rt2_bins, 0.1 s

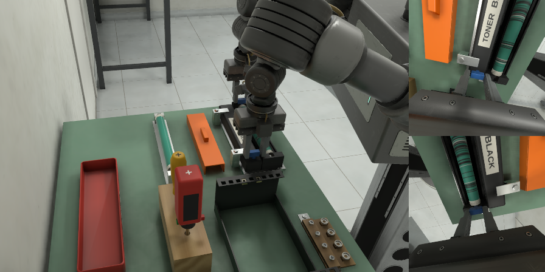R 395 -160 59, 0 0 -100, 97 23 0, 27. L 381 95 60, 0 0 -100, -97 -23 0, 32. Base. Camera 521 810 646, -2 -80 -60, -100 0 3

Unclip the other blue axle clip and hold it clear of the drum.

0 128 128 128 128 128 128 255 128 128 128 128 128 128 159 128 128 128
